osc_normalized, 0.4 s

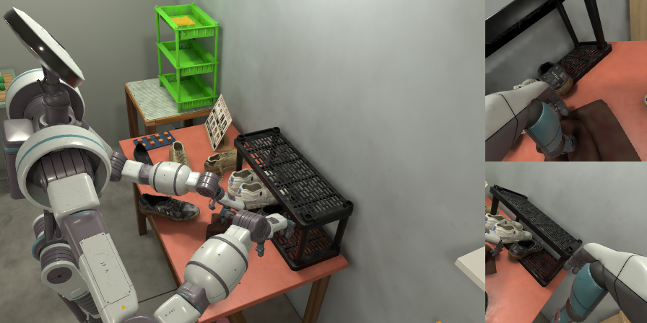R 597 -395 302, 17 5 -98, 95 26 18, 98, tips 21 -1 153, 30 117 155, 6 117 155. L 643 -25 32, 0 0 -100, -97 25 0, 47, tips 22 -25 153, 30 -92 155, 6 -91 154. Base. Camera -20 -1189 1399, 40 69 -61, 88 -46 7

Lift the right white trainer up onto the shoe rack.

[0.039, 0.081, -0.013, -0.014, -0.002, 0.028, -0.72, -0.001, -0.024, -0.001, 0.000, 0.024, 0.000, 0.000, 0.024, 0.000, 0.000, 0.000, 0.069, 0.000, 0.000, 0.000, 0.15, 0.000, 0.000, 0.000, 0.000, 0.000, 0.000, 0.000, -0.007, -0.001, 0.000, 0.000, 0.000]
